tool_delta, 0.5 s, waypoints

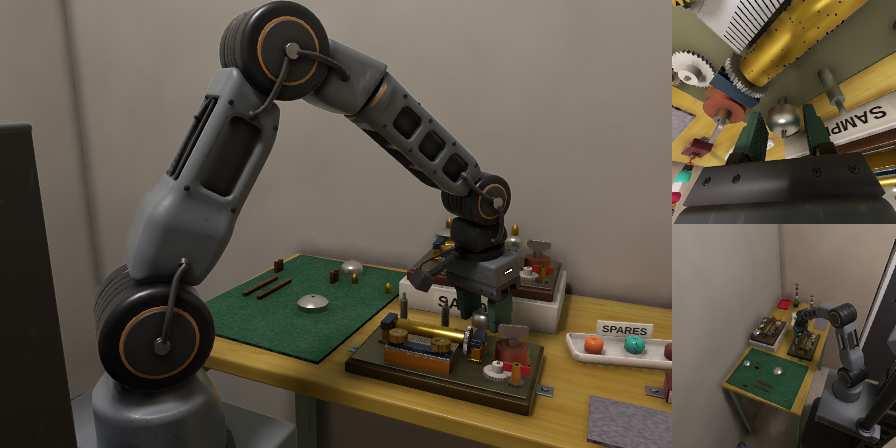R 221 336 750, 16 98 11, -56 0 83, 45. Base. Camera 1261, 0 25 97, 100 1 0

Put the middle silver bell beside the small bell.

R495505481500500500514 B500500500
